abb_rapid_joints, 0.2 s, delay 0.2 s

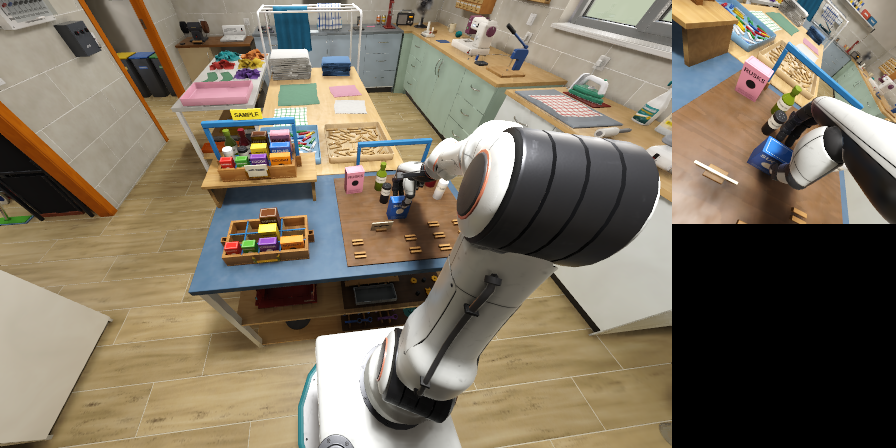R joints 25 8 115 28 31 -61, 606 -167 106, 1 1 -100, 100 0 1, 43, tips 21 34 177, 33 99 178, 9 99 178, -14 57 93, -30 56 84. Torso joints 484. Base. Camera 18 147 686, 64 -7 -76, -11 -99 0
MoveAbsJ [24.9,7.9,115.5,28.3,30.7,-61.0], vmax, fine, tool0;
g_MoveTo 43.2;
Set_thumb [20.9,34.4,177.0];
Set_index [33.5,98.9,178.4];
Set_middle [8.9,98.8,178.1];
Set_ring [-14.0,57.1,93.4];
Set_little [-30.4,55.6,84.3];
Set_torso [483.8];
Set_base [0.0,0.0,0.0];

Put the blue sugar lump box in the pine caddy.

MoveAbsJ [24.9,8.0,115.8,29.1,30.1,-61.5], vmax, fine, tool0;
g_MoveTo 38.7;
Set_thumb [20.9,39.4,177.0];
Set_index [33.5,94.9,178.4];
Set_middle [8.9,95.8,178.1];
Set_ring [-14.1,57.1,93.5];
Set_little [-30.1,55.6,84.3];
Set_base [-0.1,0.1,0.0];
